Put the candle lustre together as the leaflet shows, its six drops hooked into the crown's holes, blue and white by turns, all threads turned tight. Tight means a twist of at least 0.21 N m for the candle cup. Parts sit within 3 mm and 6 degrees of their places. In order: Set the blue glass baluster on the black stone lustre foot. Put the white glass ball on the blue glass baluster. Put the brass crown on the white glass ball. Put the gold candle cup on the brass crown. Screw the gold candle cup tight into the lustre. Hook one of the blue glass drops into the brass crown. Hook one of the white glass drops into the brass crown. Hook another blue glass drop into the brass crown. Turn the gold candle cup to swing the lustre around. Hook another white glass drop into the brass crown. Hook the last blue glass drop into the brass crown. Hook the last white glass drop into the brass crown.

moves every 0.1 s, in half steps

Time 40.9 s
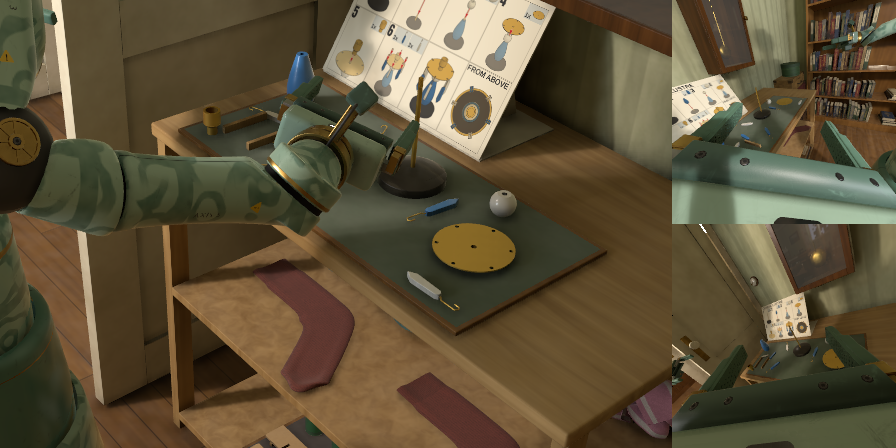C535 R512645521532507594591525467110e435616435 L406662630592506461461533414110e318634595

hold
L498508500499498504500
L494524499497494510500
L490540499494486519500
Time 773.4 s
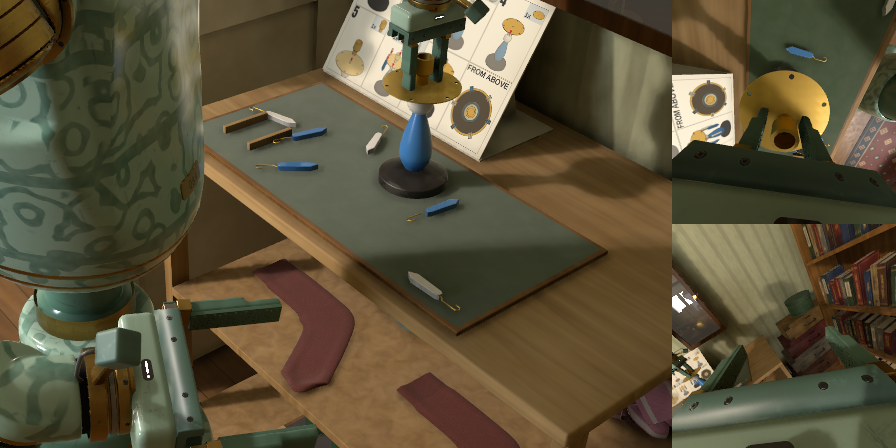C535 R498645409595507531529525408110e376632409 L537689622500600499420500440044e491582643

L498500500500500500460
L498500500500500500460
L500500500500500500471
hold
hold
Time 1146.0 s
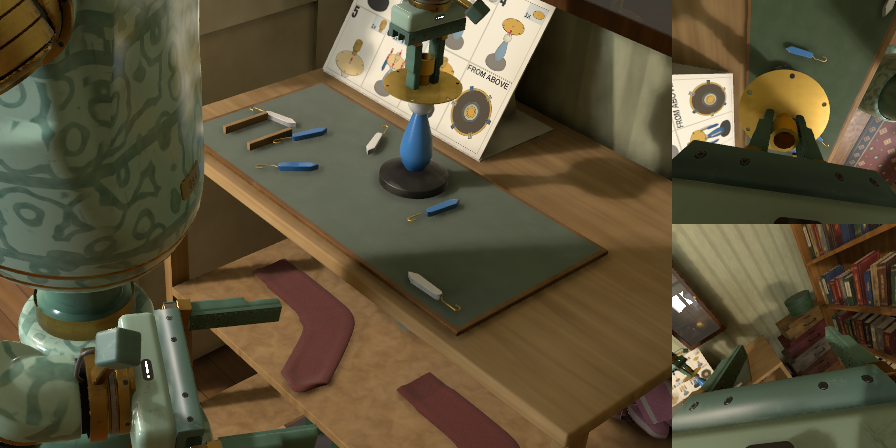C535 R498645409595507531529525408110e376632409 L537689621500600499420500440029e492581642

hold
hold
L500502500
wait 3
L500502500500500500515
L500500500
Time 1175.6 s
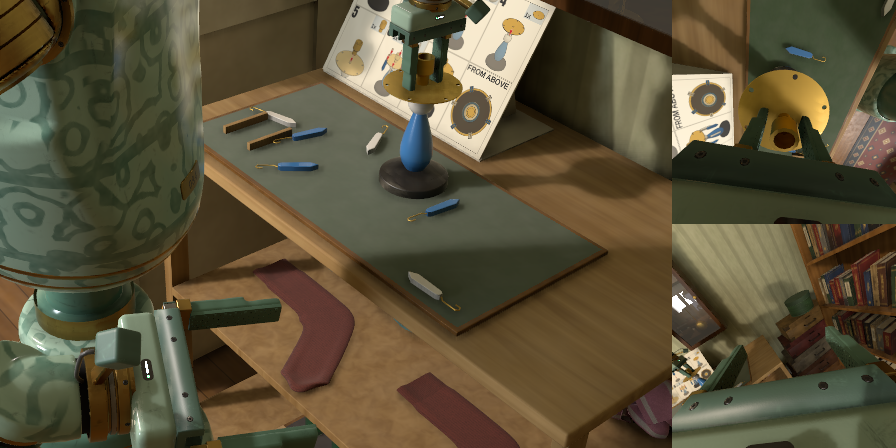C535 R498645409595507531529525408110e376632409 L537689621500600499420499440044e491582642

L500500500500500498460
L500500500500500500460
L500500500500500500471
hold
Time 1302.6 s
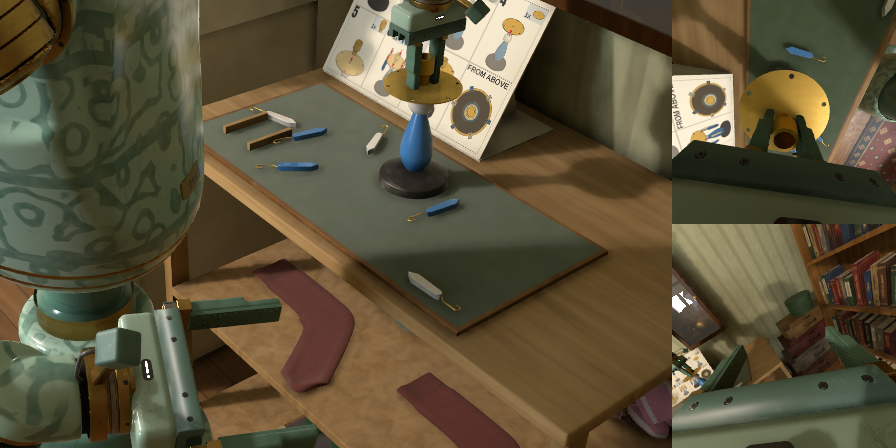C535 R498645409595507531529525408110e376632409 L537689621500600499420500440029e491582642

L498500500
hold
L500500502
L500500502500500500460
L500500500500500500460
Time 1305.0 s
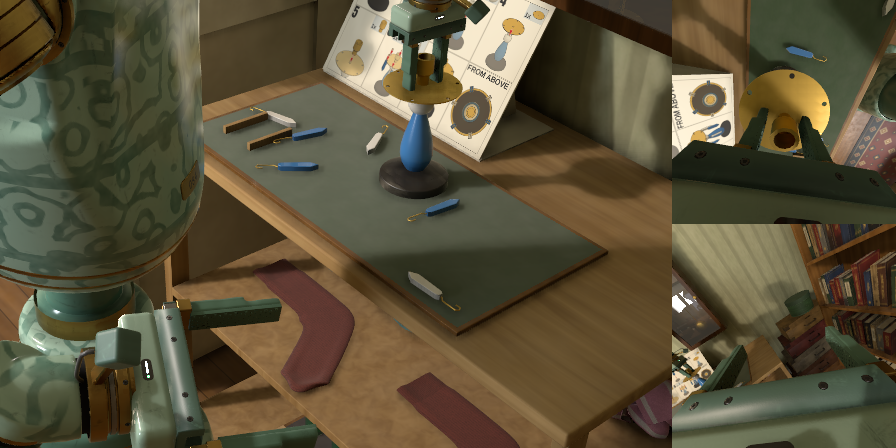C535 R498645409595507531529525408110e376632409 L537689621500600499420500440036e491582642

L500500500500500500465
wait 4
L500502500
hold
hold
L500502500500500500515
hold
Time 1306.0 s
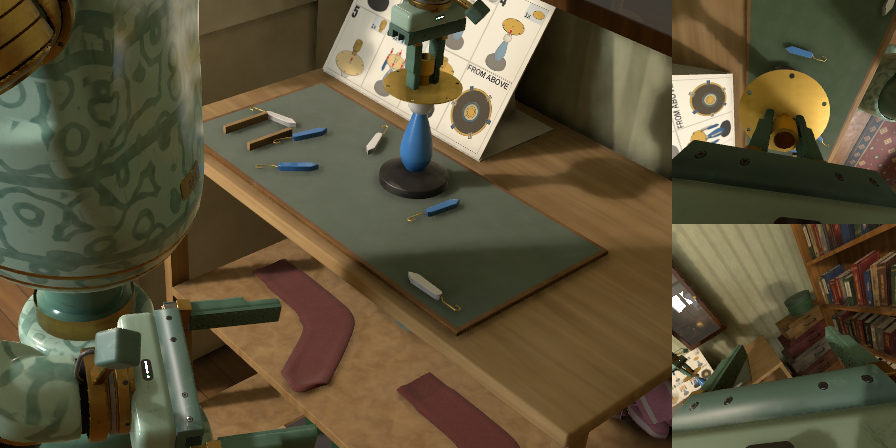C535 R498645409595507531529525408110e376632409 L537689621500600499420500440037e491582642

hold
L498500500
L498500500500500500460
L500500500500500500460
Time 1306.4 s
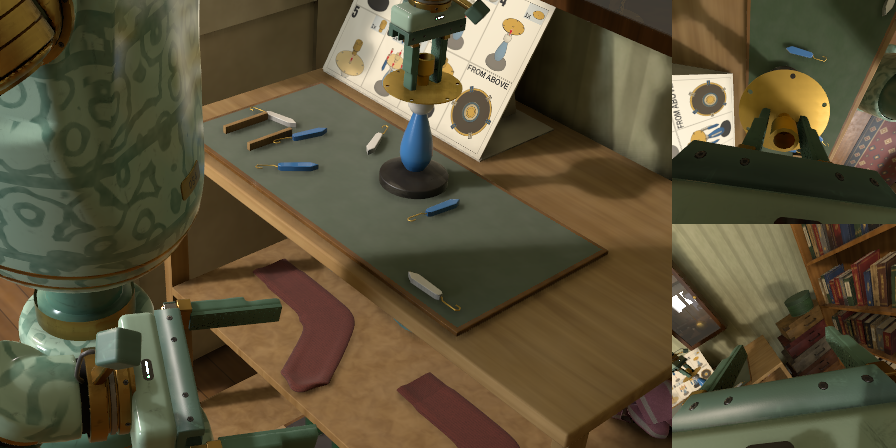C535 R498645409595507531529525408110e376632409 L537689621500600499420500440029e491582642

L500500500500500500461
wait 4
L500502500
hold
hold
L500502500500500500515
hold
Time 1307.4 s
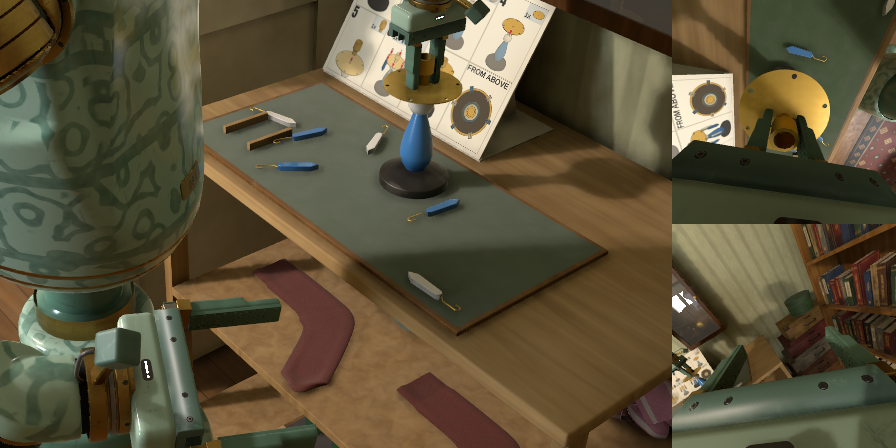C535 R498645409595507531529525408110e376632409 L537689621500600499420500440044e491582642

L500502500
hold
L500500500498500500460
L500500500498500500460
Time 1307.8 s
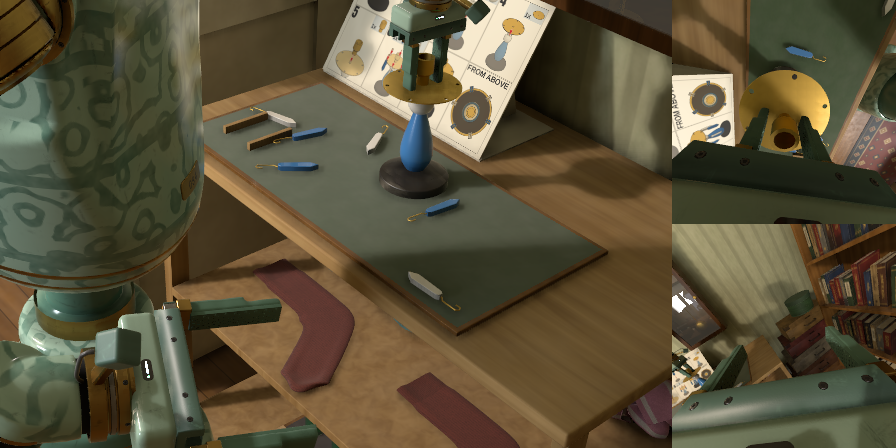C535 R498645409595507531529525408110e376632409 L537689621500600499420499440030e491582642

L498500500500500500460
L500500500500500500490
L500500500500500500490
L500500500500500498490
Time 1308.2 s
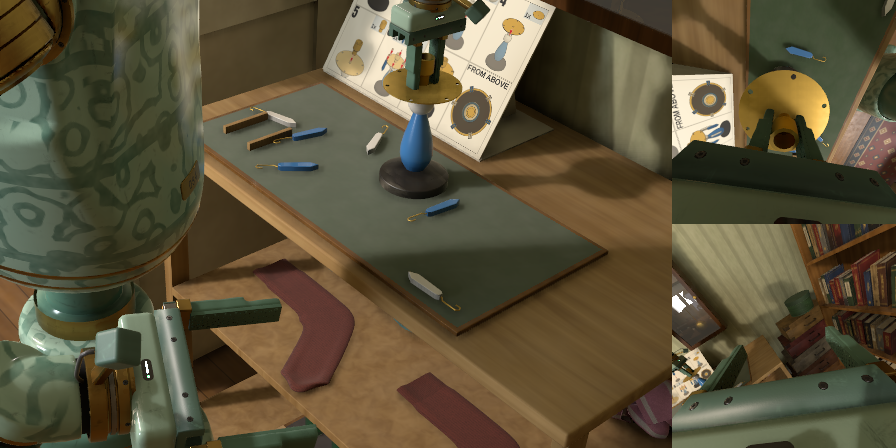C535 R498645409595507531529525408110e376632409 L537689621500600499420499440029e491582642

hold
L500500500500500500500
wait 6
L498502500500500500515
L498500500
hold
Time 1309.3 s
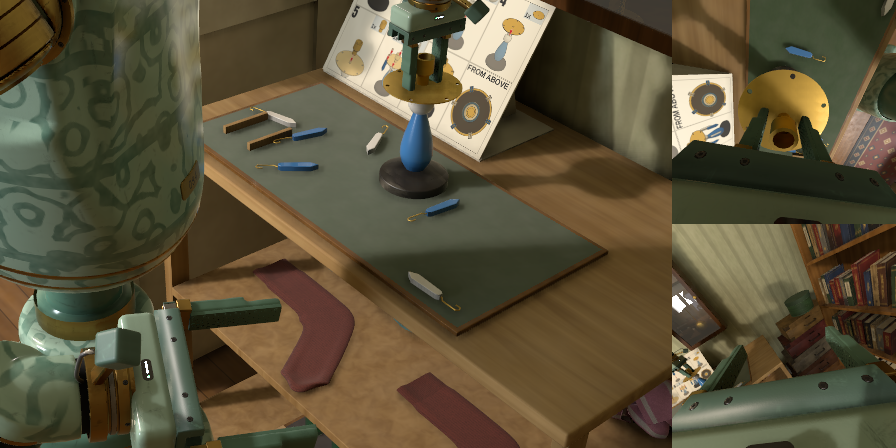C535 R498645409595507531529525408110e376632409 L537689621500600499420499440044e491582642

hold
L500500502500500500460
L500500502500500500460
L500500500500500500460
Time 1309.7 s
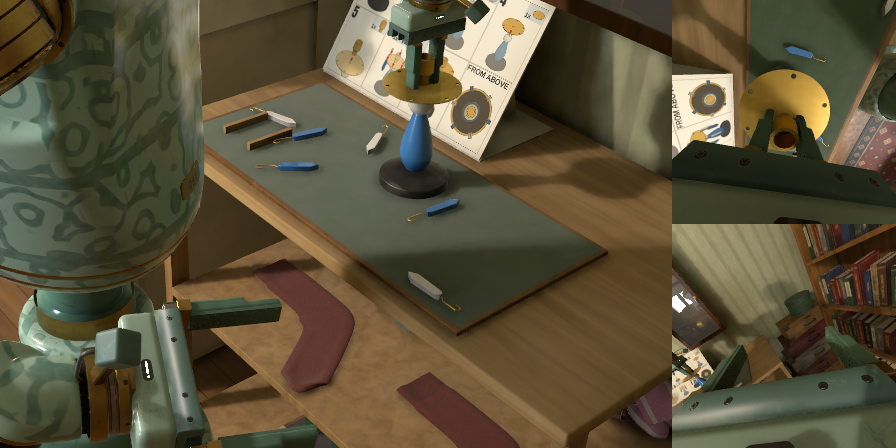C535 R498645409595507531529525408110e376632409 L537689621500600499420500440029e491582642

L500500500500500500490
L500500500500500500490
L500500500500500500490
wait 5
L500502500
hold
hold
L500502500500500500515
hold
L500500500
hold
hold
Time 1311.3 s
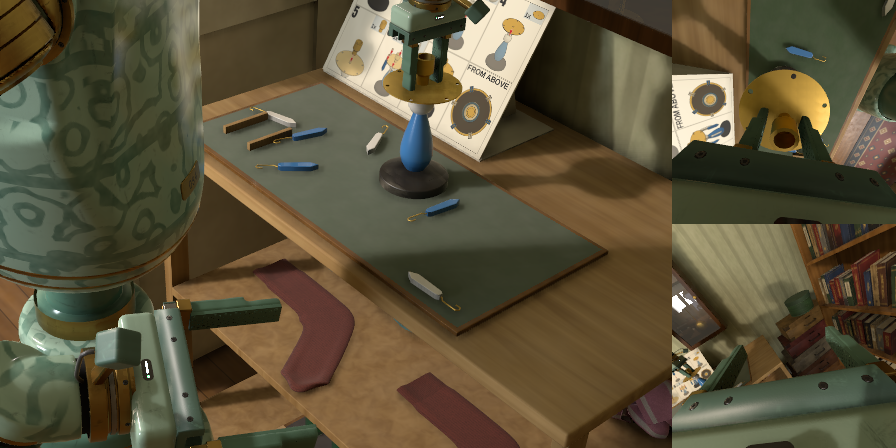C535 R498645409595507531529525408110e376632409 L537689621500600499420500440044e491582642

hold
L500500500500500500460
L500500500500500500460
L500500500500500500468
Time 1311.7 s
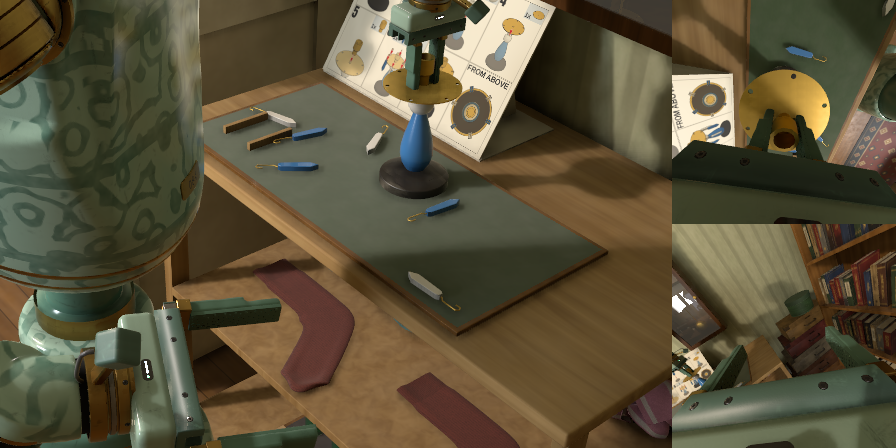C535 R498645409595507531529525408110e376632409 L537689621500600499420500440029e491582642

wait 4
L500502500
hold
hold
L500502500500500500515
hold
L500500500
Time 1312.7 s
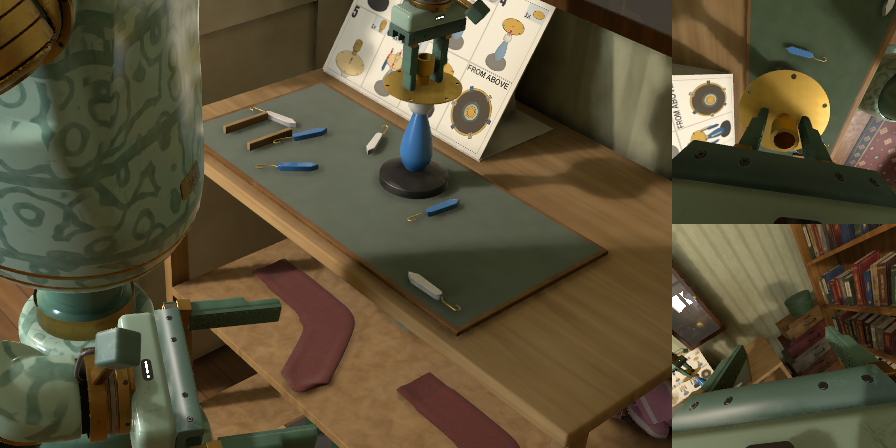C535 R498645409595507531529525408110e376632409 L537689621500600499420500440044e491582642

hold
L498500500500500500460
L498500500500500500460
L500500500500500500461
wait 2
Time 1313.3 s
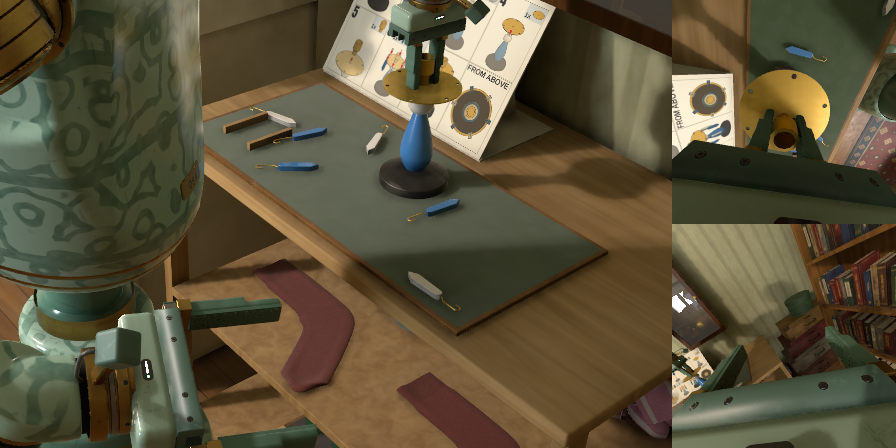C535 R498645409595507531529525408110e376632409 L537689621500600499420500440029e491582642

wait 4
L500502500
hold
hold
L500502500500500500515
hold
L498500500
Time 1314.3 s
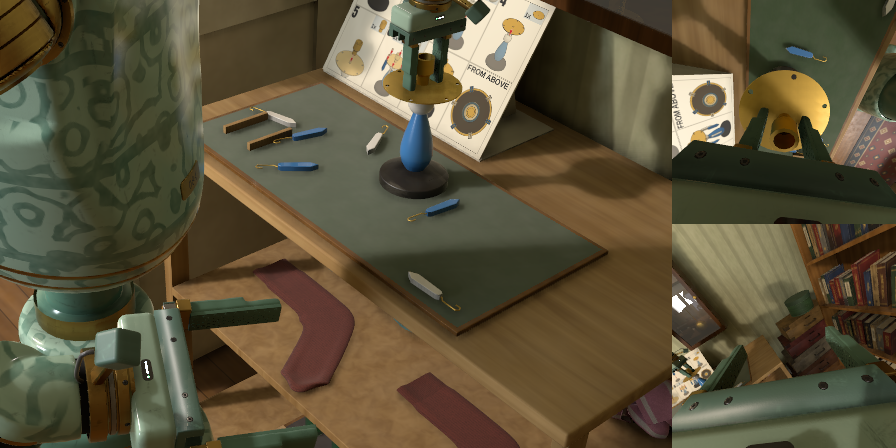C535 R498645409595507531529525408110e376632409 L537689621500600499420500440044e492582642

hold
L500500500500500500460
L500500500500500500460
L500500500500500500471
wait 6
L500502500
hold
hold
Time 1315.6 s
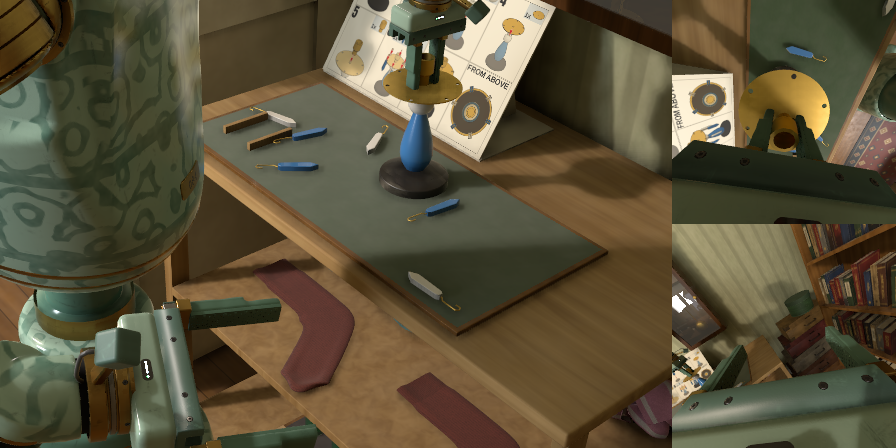C535 R498645409595507531529525408110e376632409 L537689621500600499420500440029e492582642

hold
L500502500500500500515
L500500500
hold
hold
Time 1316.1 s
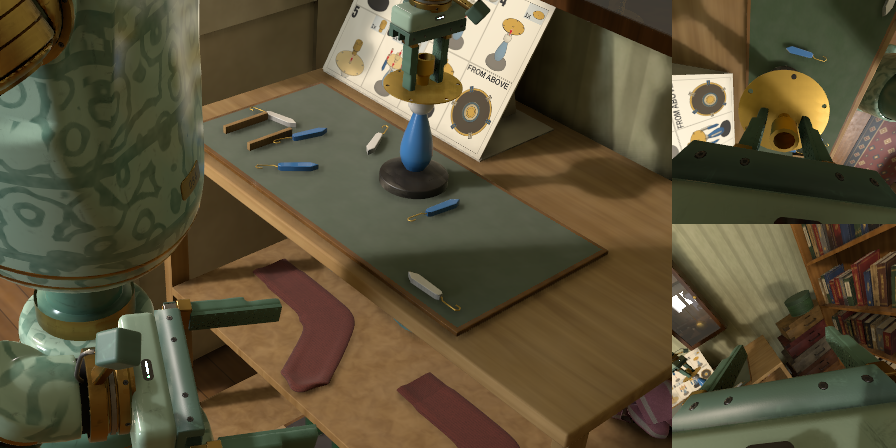C535 R498645409595507531529525408110e376632409 L537689621500600499420500440044e492581642

L498500500500500498460
L500500500500500498460
L500500500498500500471
hold
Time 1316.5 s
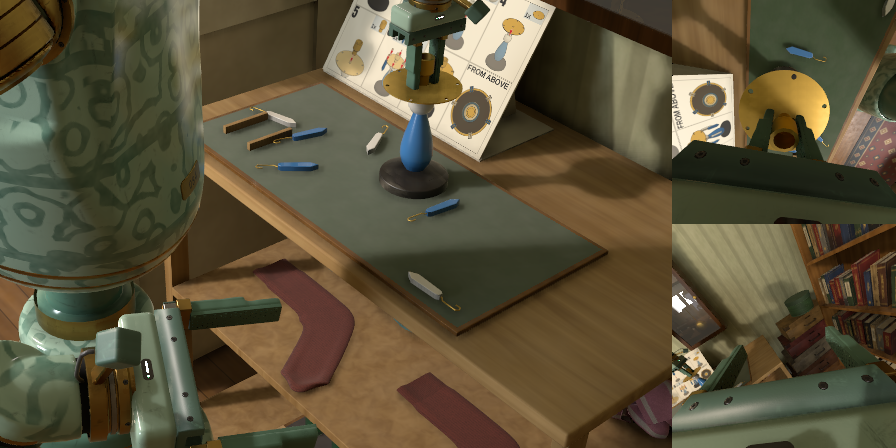C535 R498645409595507531529525408110e376632409 L537689621500600499420500440029e491582642

L498500500500500500500
hold
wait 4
L500502500
hold
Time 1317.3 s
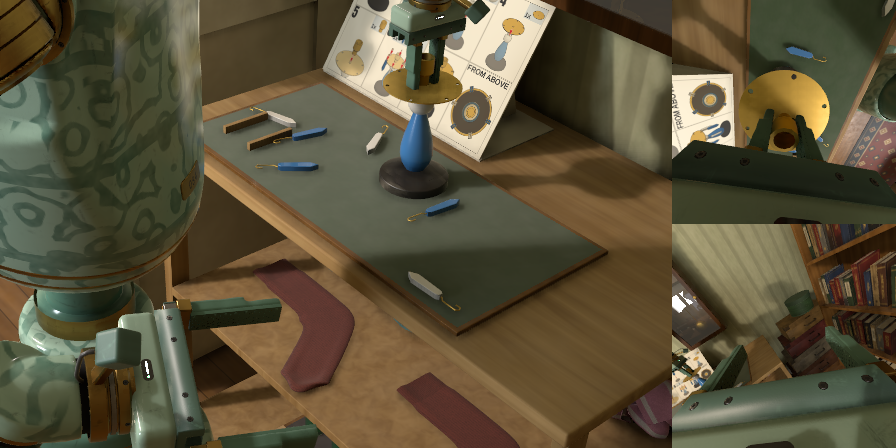C535 R498645409595507531529525408110e376632409 L537689621500600499420500440029e491582642

hold
hold
L498502500500500500515
hold
L500500500
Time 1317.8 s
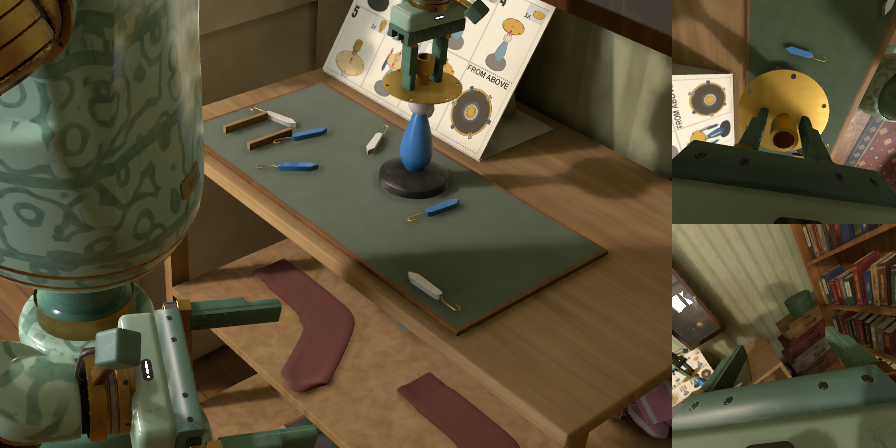C535 R498645409595507531529525408110e376632409 L537689621500600499420500440044e491582642

hold
L500500502500500500460
L500500502500500500460
L500500500500500500460
L500500500500500500490
L500500500500500500490
L500500500500500500490
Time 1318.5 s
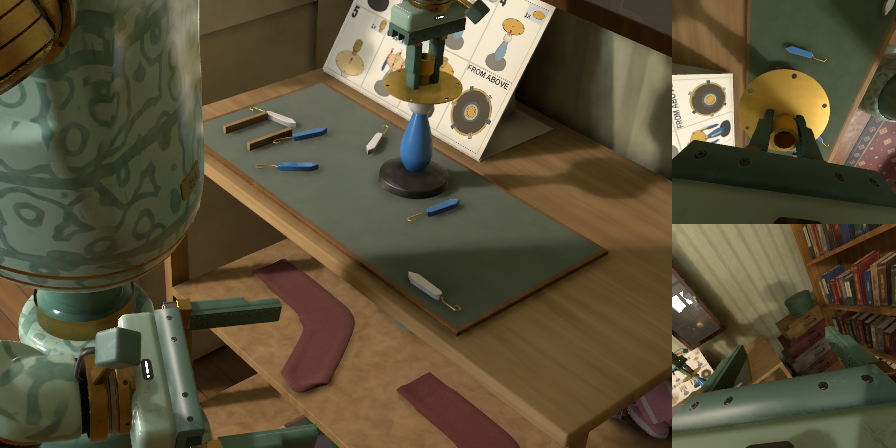C535 R498645409595507531529525408110e376632409 L537689621500600499420500440029e491582642

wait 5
L500502500
hold
hold
L500502500500500500515
L500500500
hold
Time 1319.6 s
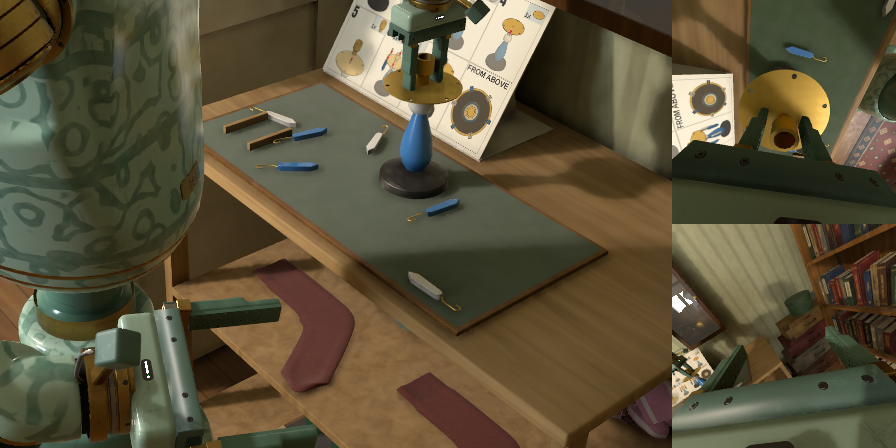C535 R498645409595507531529525408110e376632409 L537689621500600499420500440044e491582642

hold
L500500500500500500460
L500500500500500500460
L500500500500500500465
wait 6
L500502500
hold
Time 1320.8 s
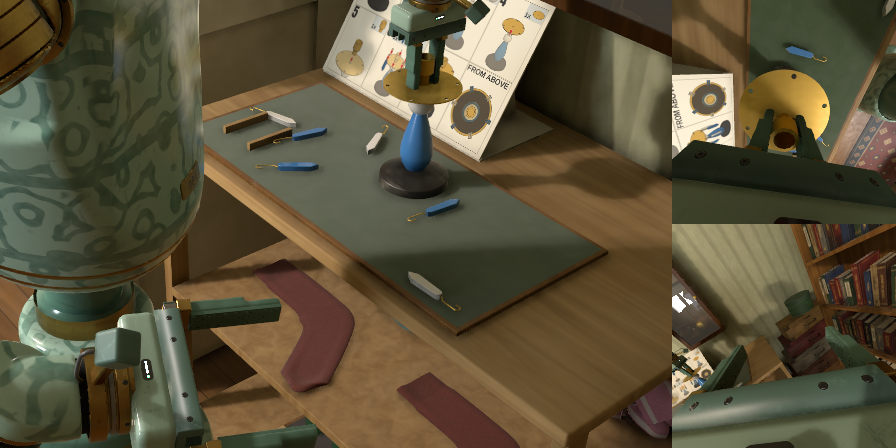C535 R498645409595507531529525408110e376632409 L537689621500600499420500440029e492581642

hold
L500502500500500500515
hold
L500500500
hold
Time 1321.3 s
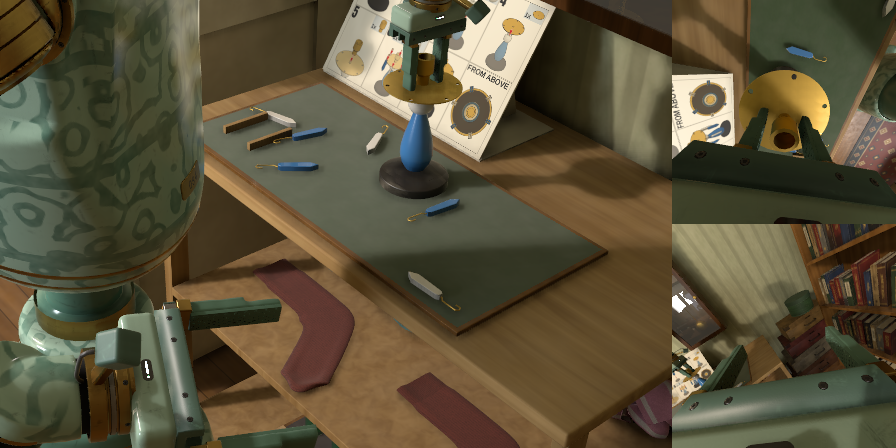C535 R498645409595507531529525408110e376632409 L537689621500600499420500440044e492581642

hold
L498500500500500500460
L498500500500500500460
L500500500500500500467
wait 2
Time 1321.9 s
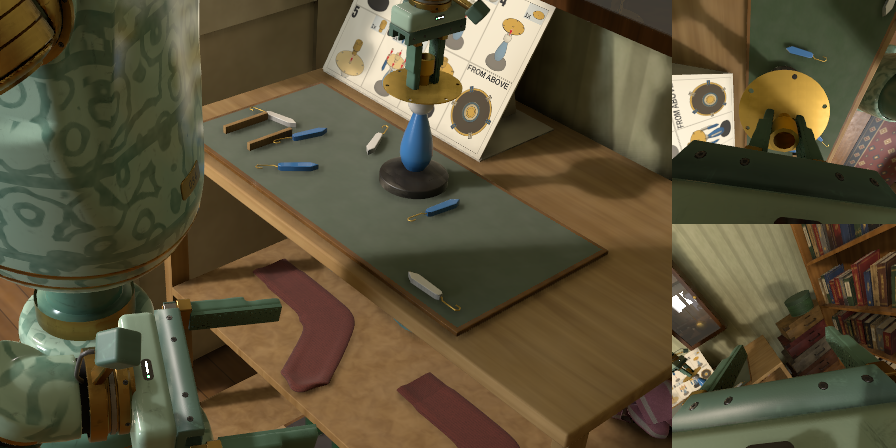C535 R498645409595507531529525408110e376632409 L537689621500600499420500440029e492581642

hold
hold
L500502500
hold
hold
L500502500500500500515
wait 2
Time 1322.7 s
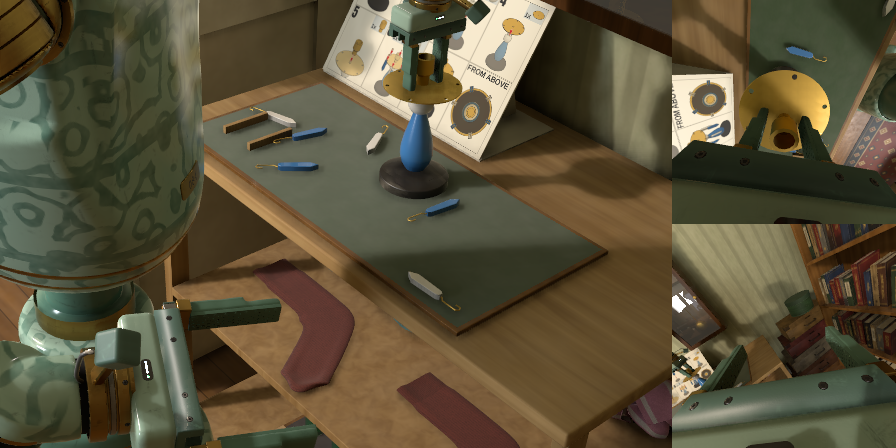C535 R498645409595507531529525408110e376632409 L537689621500600499420500440044e492581642

L498500500
L498500500500500500460
L500500500500500500460
L500500500500500500460
L500500500498500500490
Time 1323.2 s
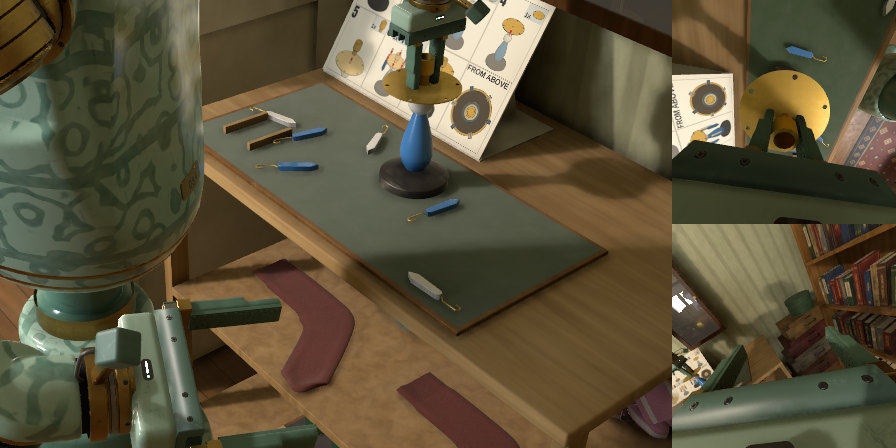C535 R498645409595507531529525408110e376632409 L537689621500600499420500440029e492581642

L500500500498500500490
L500500500500500500490
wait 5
L498502500
hold
hold
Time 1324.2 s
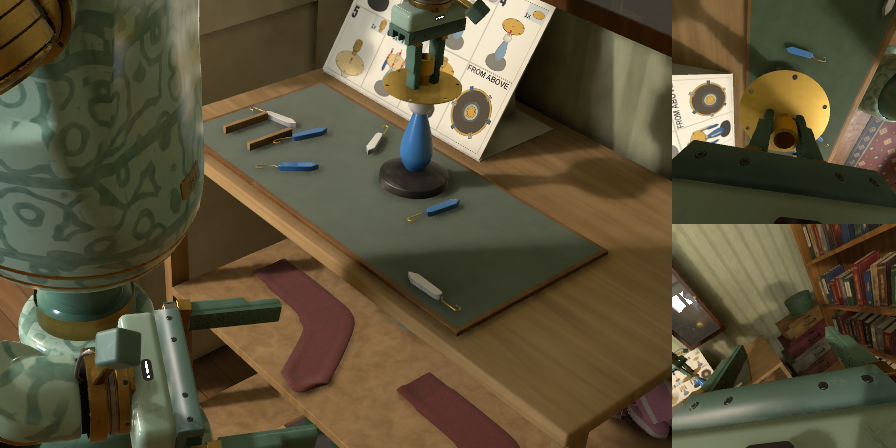C535 R498645409595507531529525408110e376632409 L537689621500600499420500440029e491581642

L500502500500500500515
hold
L498500500
hold
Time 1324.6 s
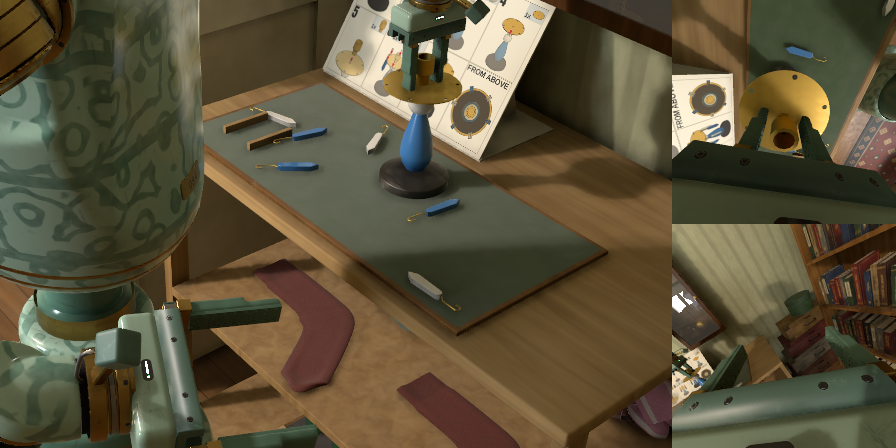C535 R498645409595507531529525408110e376632409 L537689621500600499420500440044e491581642

L500500500500500500460
L500500500500500500460
L500500500500500500471
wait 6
L500502500
hold
hold
hold
